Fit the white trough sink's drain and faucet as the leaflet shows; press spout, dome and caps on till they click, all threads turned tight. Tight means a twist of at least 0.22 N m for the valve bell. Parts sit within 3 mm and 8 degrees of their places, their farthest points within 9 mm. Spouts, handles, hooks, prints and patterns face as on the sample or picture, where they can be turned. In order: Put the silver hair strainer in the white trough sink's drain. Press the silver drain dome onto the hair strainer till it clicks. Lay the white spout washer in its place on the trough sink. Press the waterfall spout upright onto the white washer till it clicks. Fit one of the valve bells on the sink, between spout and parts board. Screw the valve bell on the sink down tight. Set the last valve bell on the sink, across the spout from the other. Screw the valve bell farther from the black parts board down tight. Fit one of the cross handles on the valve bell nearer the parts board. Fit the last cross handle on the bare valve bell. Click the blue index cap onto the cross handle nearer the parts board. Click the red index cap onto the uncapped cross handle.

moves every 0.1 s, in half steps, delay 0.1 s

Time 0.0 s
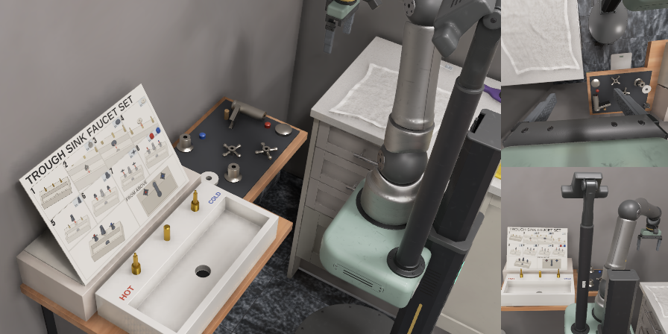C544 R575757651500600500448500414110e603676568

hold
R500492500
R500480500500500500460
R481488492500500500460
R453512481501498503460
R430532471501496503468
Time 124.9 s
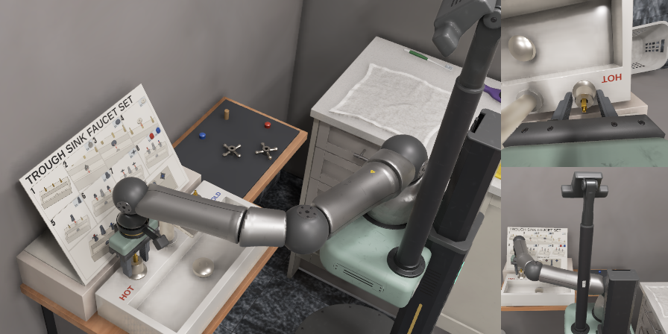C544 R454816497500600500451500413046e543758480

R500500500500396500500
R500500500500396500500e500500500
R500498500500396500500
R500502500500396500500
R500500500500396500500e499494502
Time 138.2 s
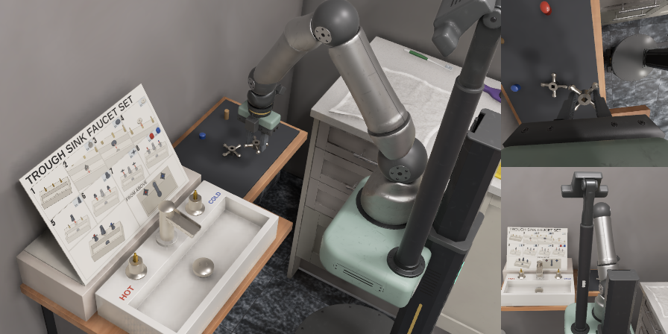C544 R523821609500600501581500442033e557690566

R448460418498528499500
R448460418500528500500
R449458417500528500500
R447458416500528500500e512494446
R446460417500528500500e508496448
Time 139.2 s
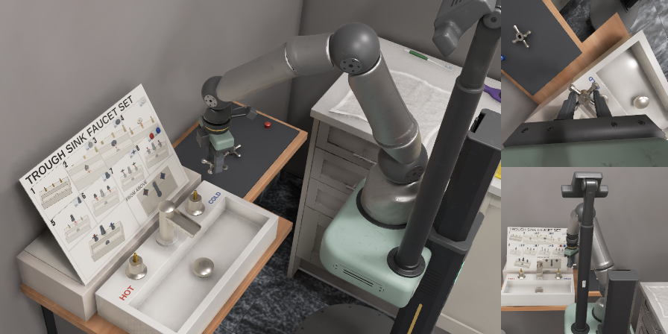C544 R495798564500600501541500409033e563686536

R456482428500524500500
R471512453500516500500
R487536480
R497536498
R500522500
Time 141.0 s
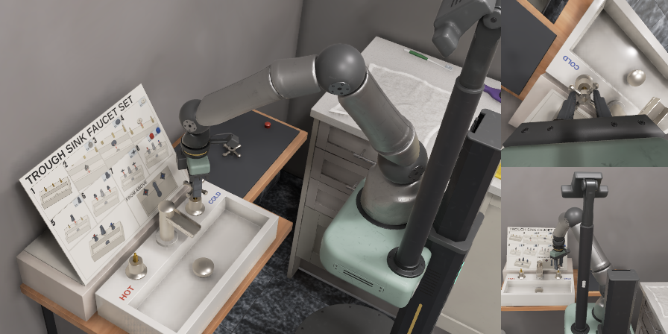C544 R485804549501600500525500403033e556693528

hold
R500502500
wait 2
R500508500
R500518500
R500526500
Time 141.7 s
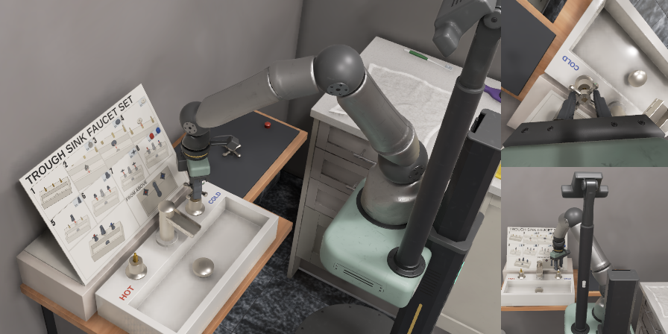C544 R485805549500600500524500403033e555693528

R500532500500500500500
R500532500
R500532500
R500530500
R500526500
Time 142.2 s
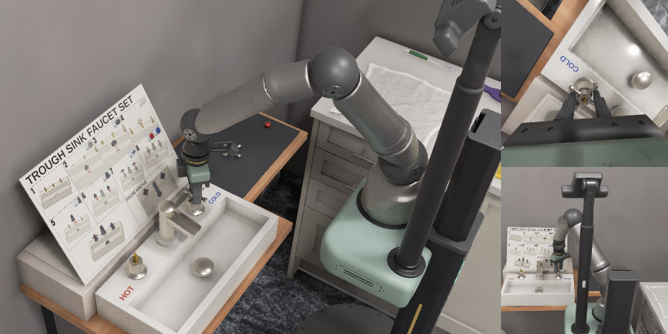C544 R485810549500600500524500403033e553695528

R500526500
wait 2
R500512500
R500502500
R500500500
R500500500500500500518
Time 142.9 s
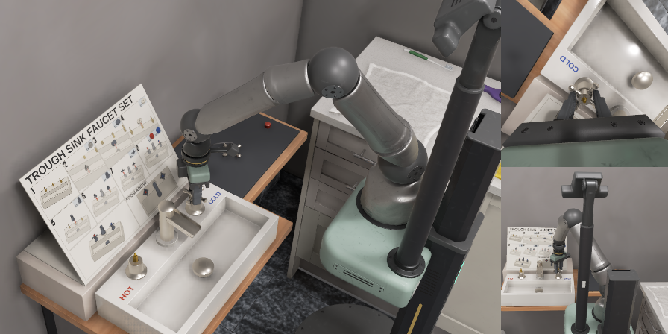C544 R485810549500600500524500403033e553695528

hold
hold
hold
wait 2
R500486500
R502470504
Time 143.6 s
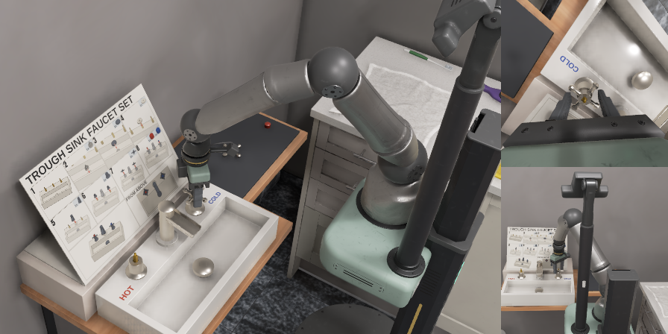C544 R485810549500600500525500403051e553695528

R507452519500502500500
R511446538500504500497e526478515
R519470567500506500500e513486520
R527502587501508498500
R531520599501510498500
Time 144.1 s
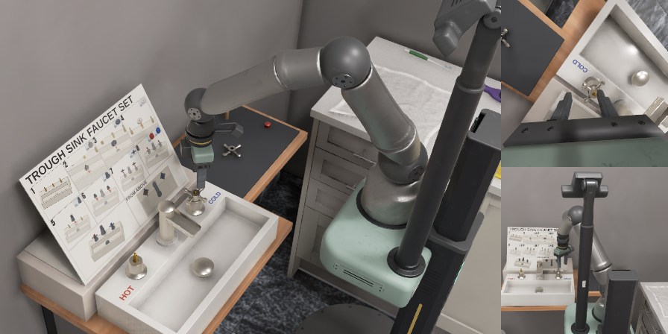C544 R488800557500600500522500402048e558690531

R529524598500508500500
R529528598500508500500
R529530598500508500500
R531530596500508500500e474514540
R529530595500510500500e474518540
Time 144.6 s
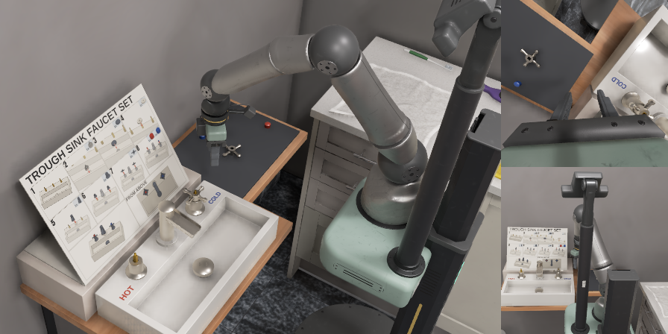C544 R496807584500600500514500401048e553691543

R529530595502510501500e474520547
R529532598502508501500
R531532596500508500500
R528532592500508500500
R522540576500508500500
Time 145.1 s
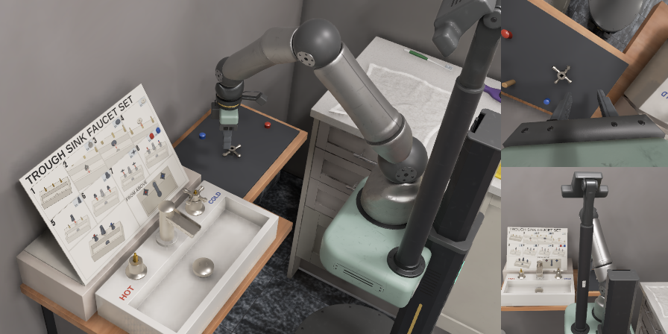C544 R504815611500600500505500400048e546697557

R518548557
R508544532502502501500
R504532512502502501500e483520511
R502518501
hold
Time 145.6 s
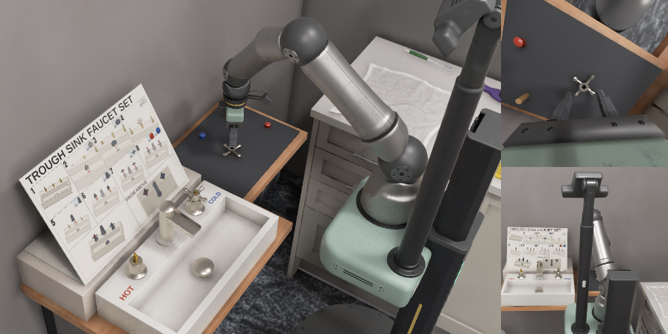C544 R508826624500600500501500400048e541704568

hold
hold
hold
hold
R500506500
R500512500
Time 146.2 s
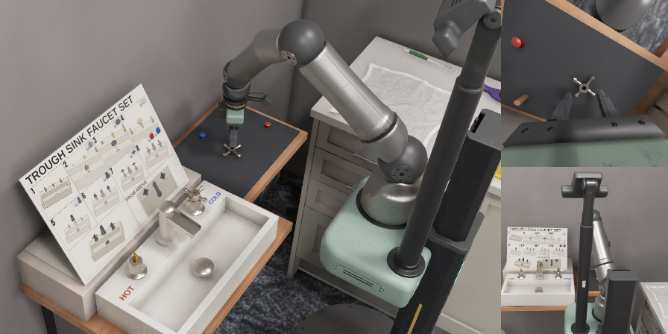C544 R508827624500600500501500400048e540705568

R500516500
R500516500
R499516502
R499518502
R500518500
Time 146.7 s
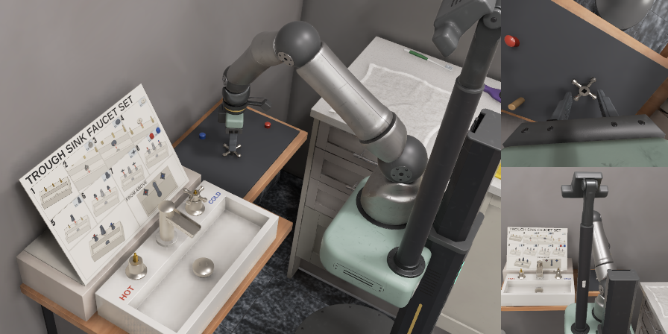C544 R508832624500600500501500400048e539707569

R500516500
R500516500
R500518500
R500518500
R500516500
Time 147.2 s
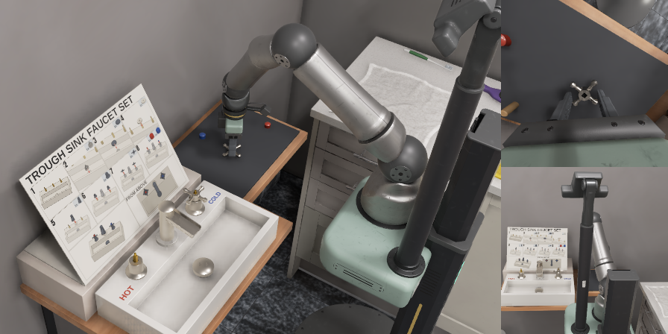C544 R508836624500600500501500400048e537709571

R498514499
R498512499
R500508500
hold
hold
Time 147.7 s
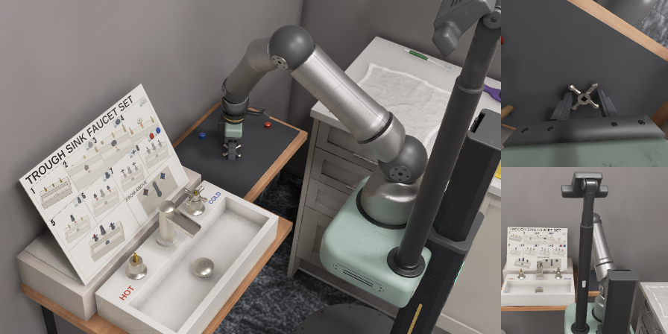C544 R508840624500600500501500400048e536711573

R500500500500502500460
R500500500500502500460
R500500500500500500466
hold
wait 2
R500486500
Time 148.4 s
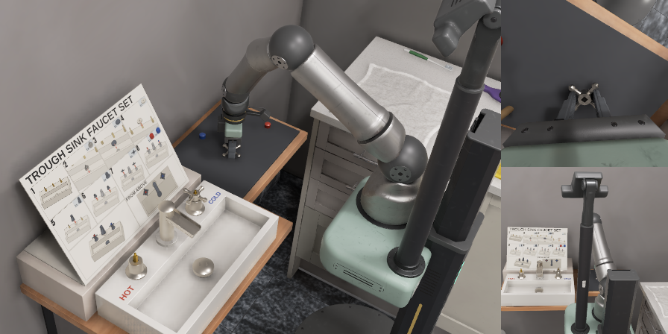C544 R508840624500600500500500400033e536711573

R498468499
R492444483
R485430464500498500500e521460449
R475432439501496498500
R466444421499496497500
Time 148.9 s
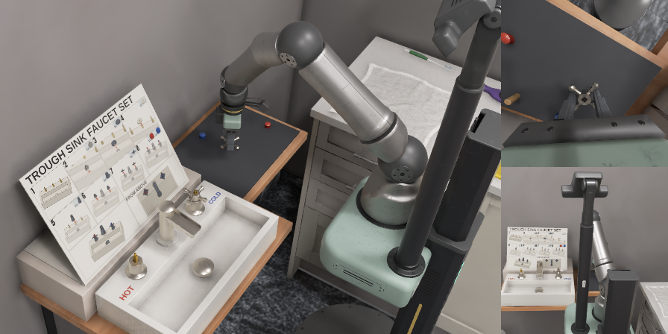C544 R506827619500600500501500400033e539705566

R462452411498494499500
R462454411500494500500
R462452408500496500500e524478437
R462454408500496500500e524482441
R461454410500494500500e524484449
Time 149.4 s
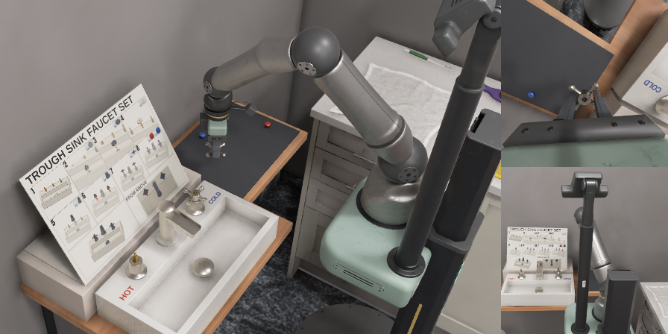C544 R495813594500600500506500400033e546697548

R462454411e523486453
R461452410500496500500e523488458
R461454410498494499500e521490461
R461454410497494501500e517494463
R461456410499494502500
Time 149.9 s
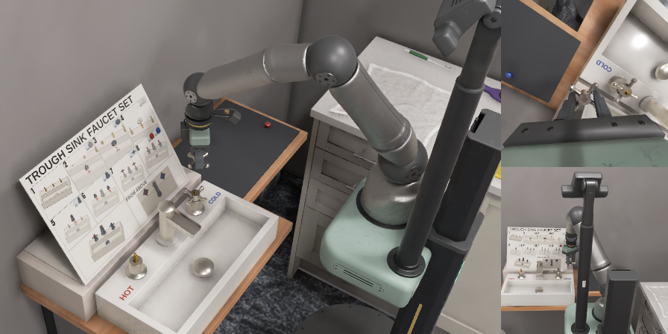C544 R485800569501600500511500401033e552693536

R462456411
R462458408500496500500
R460462407500494500500
R460468404500494500500
R460476404500494500500e489520462
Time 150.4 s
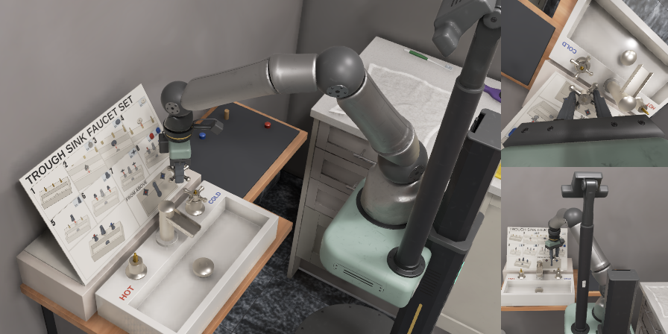C544 R474789544500600500516500401033e555693527

R459484402500494500500e484528459
R457494401e477532461
R457502401498496499500e474538464
R459510402497494501500e471542464
R459518402499494502500
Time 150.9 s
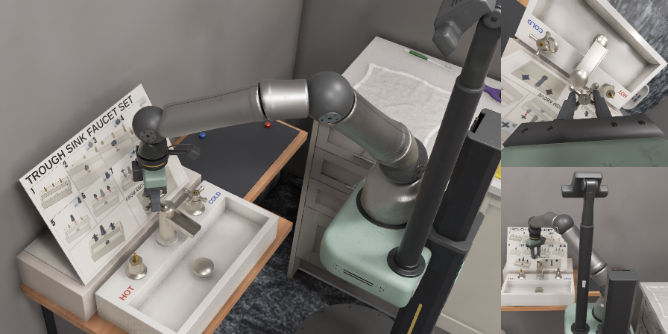C544 R463787516501600500520500402033e550701516

R462526411499494502500
R468536424500496500500
R479544455500498500500
R491548480
R498538496
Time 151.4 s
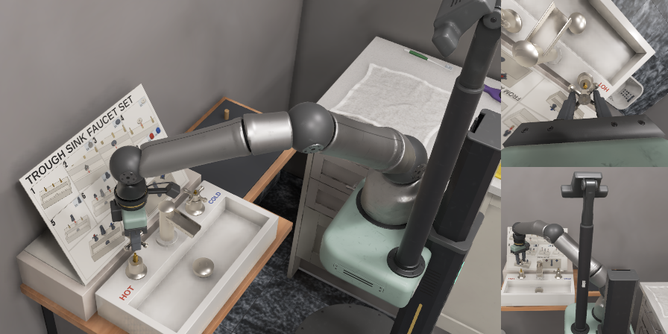C544 R455796497501600500524500403033e542714508

R500524500
hold
hold
R500500500
hold
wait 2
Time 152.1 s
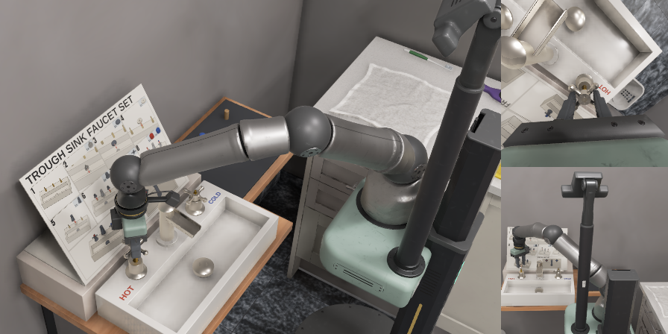C544 R455801497500600500524500403033e541716507

hold
R500506500
R500514500499500502500
R499516502
R500512500
R500512500
R500510500
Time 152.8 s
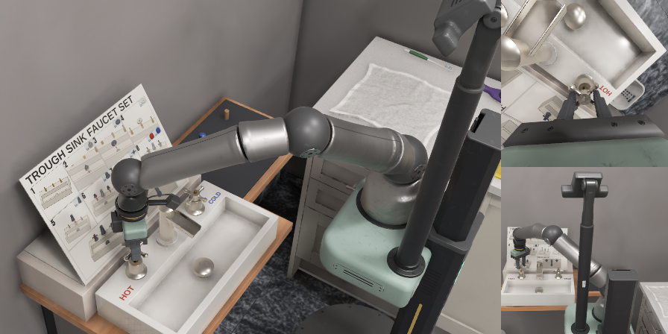C544 R454804497500600500524500403033e540717507

R500506500
hold
hold
R500508500
R500518500
R500528500
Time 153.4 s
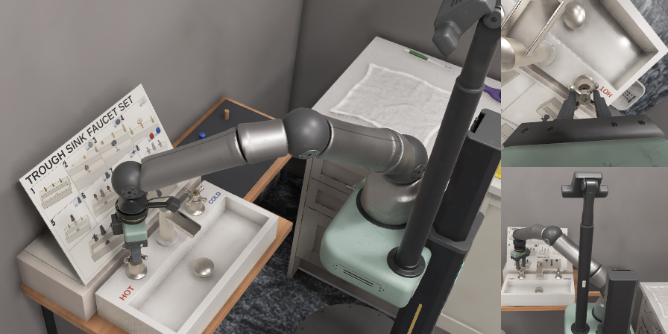C544 R454805497499600500524500403033e540717507

R500532500
R500530500e495516490
R500530500
R500528500
R500526500
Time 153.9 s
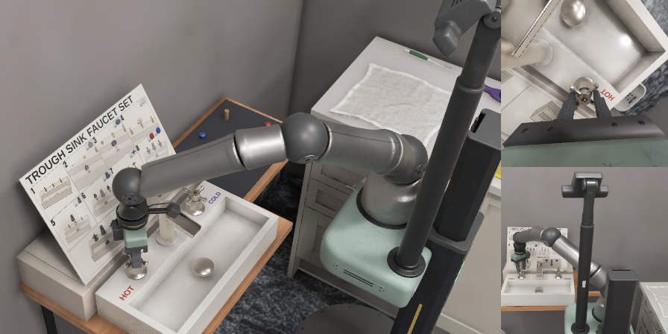C544 R454810497499600500524500403033e539720506

hold
hold
R500514500
R500502500
R500500500
R500500500501500498518
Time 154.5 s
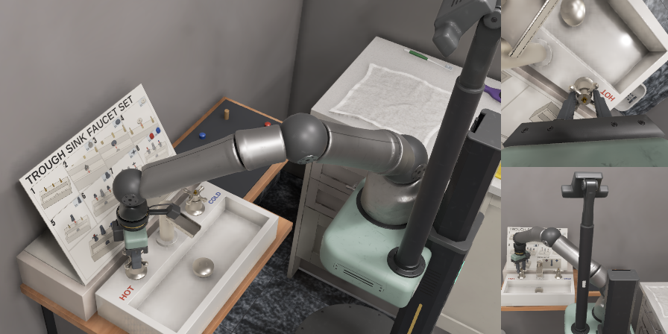C544 R454810497499600499524500403033e539720506

hold
R500500500500500500500
hold
hold
hold
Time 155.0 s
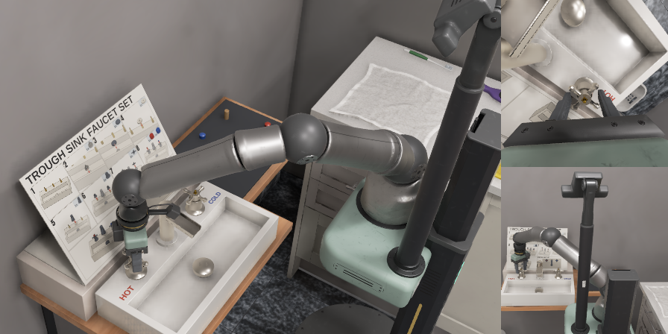C544 R454810497499600500524500403051e539720506

R500486500
R501470503
R503446514
R506430528500502500487
R511432553501504503500
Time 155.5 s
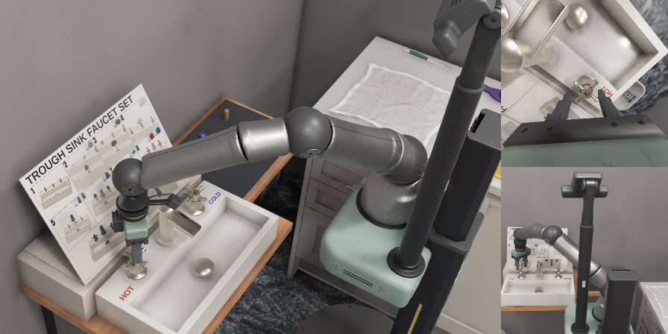C544 R455802499499600500524500403051e541717507

R516444577501504503500
R519456591501504503500e526454534
R520464594501504503500e524460532
R522472595501506503500e522462536
R521474600501506503500e518464538
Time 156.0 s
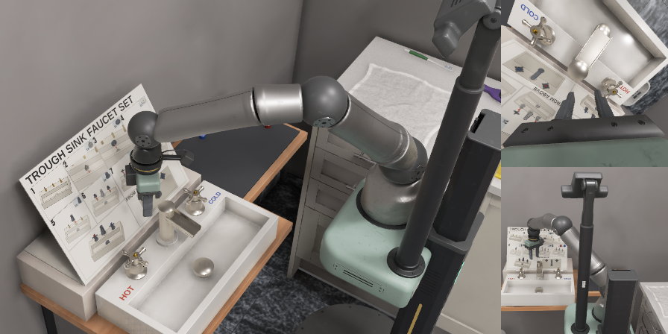C544 R460788521496600500520501402038e547704516

R521478600501504503500e515468539
R521482600501504503500e515474539
R523482601501506503500e514478540
R523482601501506503500e513480539
R521486600499506504500e508482539
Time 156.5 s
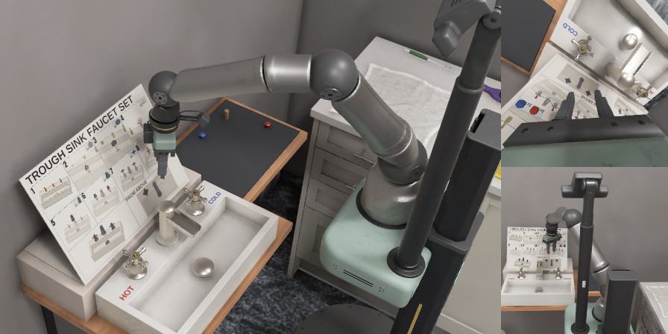C544 R466783549493600500515501401038e552695527

R521492600e505486539
R523504601501504503500e499492538
R521518600501506503500
R520534594501506503500
R519544591501506503500
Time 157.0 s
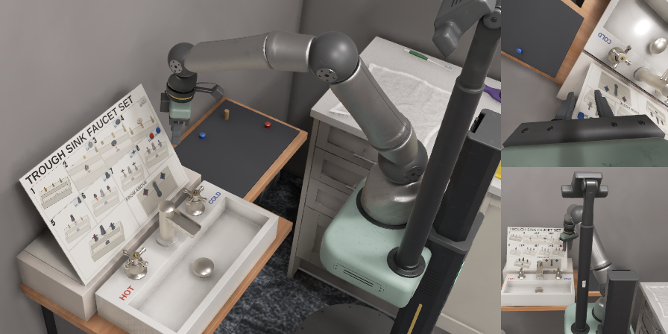C544 R471784576490600500510501401038e553692538

R519550589499506504500
R519550589
R520550590499504502500e471522541
R519550589501506503500
R519548589499506504500
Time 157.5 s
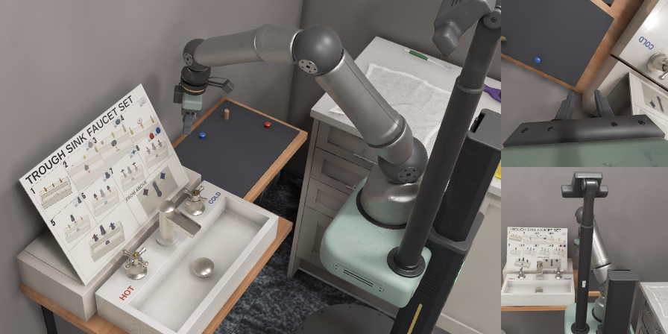C544 R477798601488599500505501400038e547696549

R518548590499504504500
R518550590501504503500
R519550589501504503500
R522550588499504504500e480536561
R518550586499504504500
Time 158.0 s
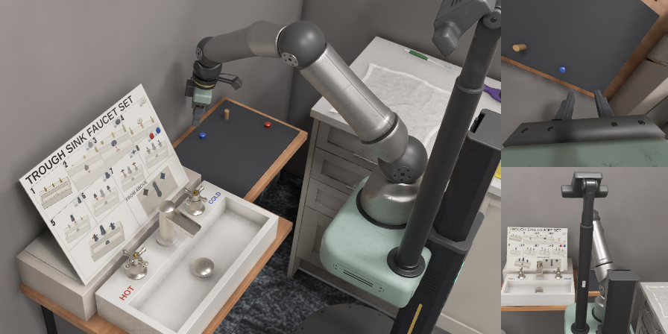C544 R482811626484599500501500400038e540704565

R513554568501504503500
R512558548
R507548526500502500500
R502534511
R501518503
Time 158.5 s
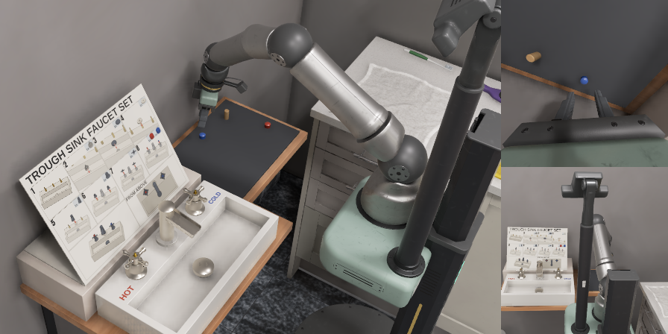C544 R485825640483599500498500400038e536714578

hold
hold
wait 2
R499504497
R499510497
R500516500
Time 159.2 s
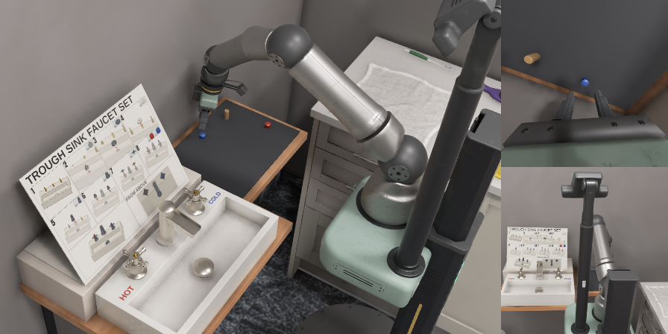C544 R485827640483599500498500400038e535715579

R500518500
R501518498
R501518498499500502500
R500518500
R500516500
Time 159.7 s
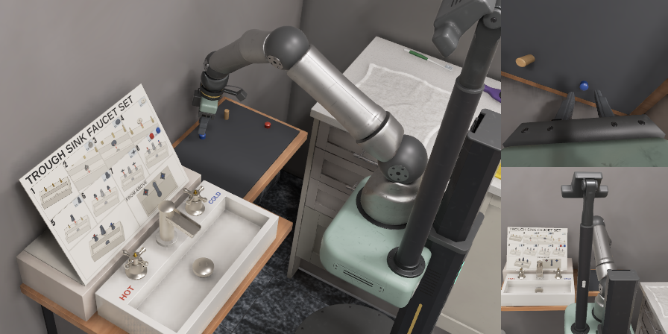C544 R485832639483598500498500400038e534717581

R500516500
R500516500
R500518500
R500518500
R500516500e492510497
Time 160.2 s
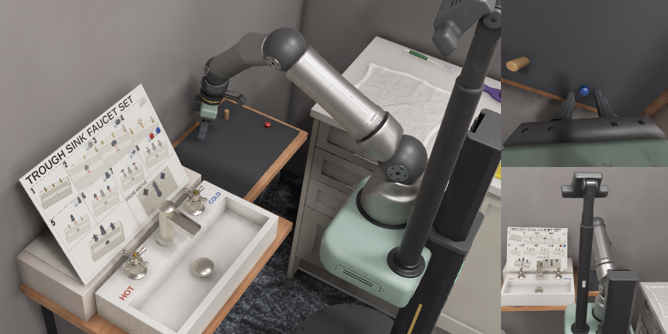C544 R485836639482598500498500400038e533720582

R500512500
R499506497
R500502500
hold
R500500500500502500462
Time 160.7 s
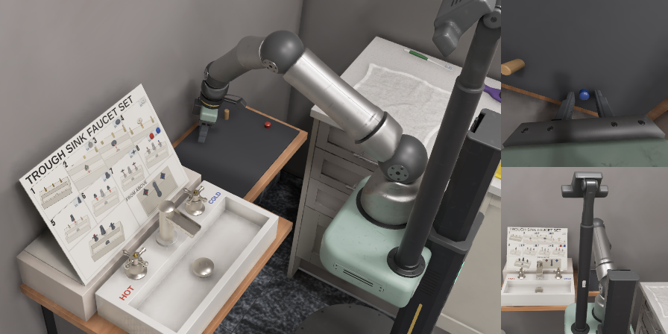C544 R485839639482598500498500400038e532721582

hold
hold
hold
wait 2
R500486500
R499470497
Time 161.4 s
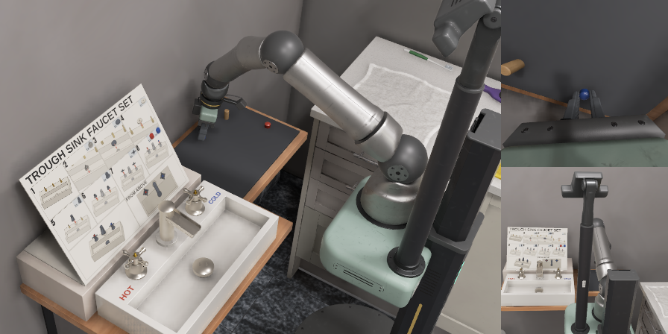C544 R485839639482598500498500400018e532721582

R500448481
R501432462
R499436435
R501448415
R500456405e524452427
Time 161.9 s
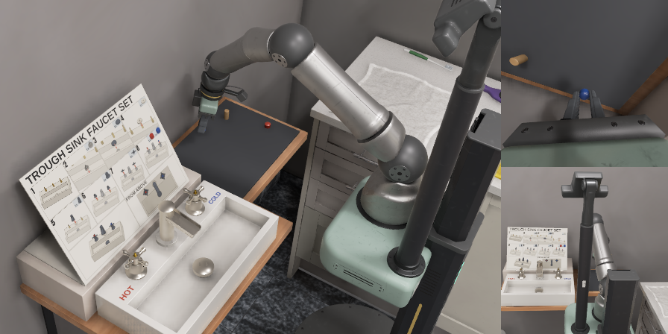C544 R485825631482598500498500400018e537711574

R499458402e525456425
R499460402
R498458403
R498458403
R499460402
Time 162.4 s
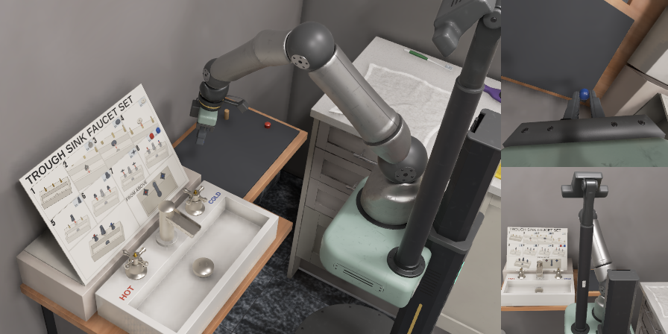C544 R485813604482598500497500400018e545698555

R501460403
R499458402e543472442
R498458403e543476445
R499460402e546478451
R499460402e546480458
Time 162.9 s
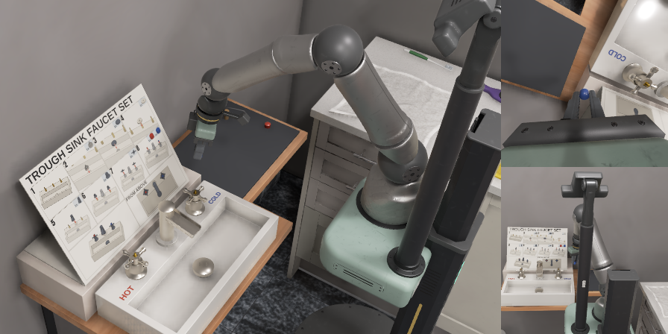C544 R485802577482598500497500400018e557689539

R498460403e544482462
R498468408500500500500
R498480415
R500510445
R501536477
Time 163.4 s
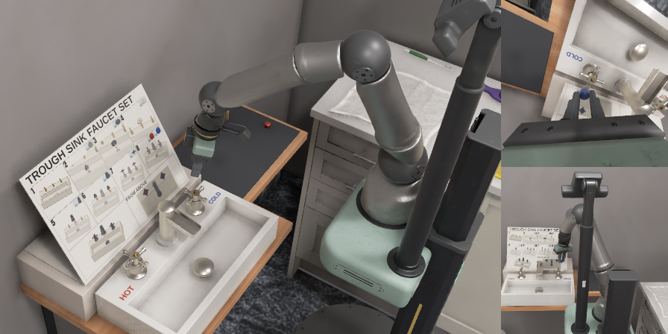C544 R485793552482598501497500400018e568685529

R499538494
R499524497
R500510500
hold
hold
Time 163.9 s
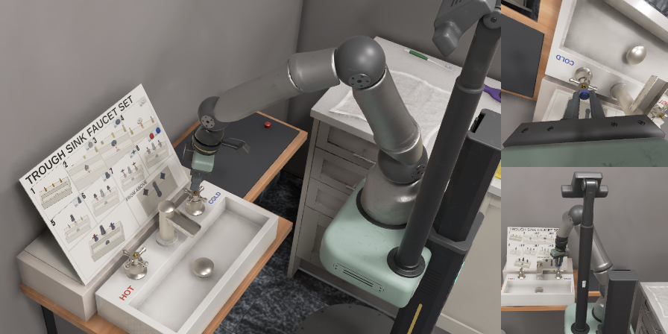C544 R485800549482598500498500400018e565687527

hold
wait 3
R500510500
R500518500
R498520499
R499516502
